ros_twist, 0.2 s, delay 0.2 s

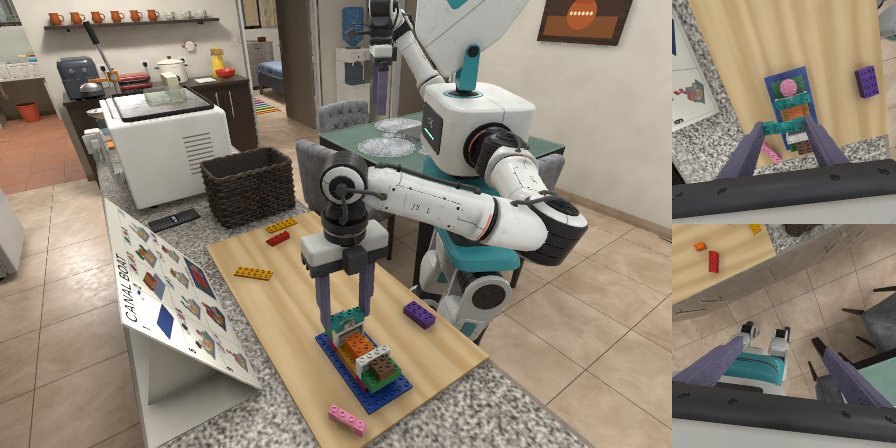R 275 -131 333, 0 0 -100, 0 -100 0, 128. L 405 526 137, 1 0 -100, -92 -39 -1, 62. Base. Camera 416 982 601, 0 -85 -52, -100 2 -3

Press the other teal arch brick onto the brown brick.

right_twist: {linear: {x: 0.000, y: 0.000, z: 0.000}, angular: {x: 0.00, y: 0.00, z: 0.00}}
right_gripper: {position: 0.128}
left_twist: {linear: {x: -0.045, y: 0.029, z: -0.031}, angular: {x: 0.00, y: 0.01, z: 0.12}}
left_gripper: {position: 0.053}
cmd_vel: {linear: {x: 0.000, y: 0.000}, angular: {z: 0.00}}
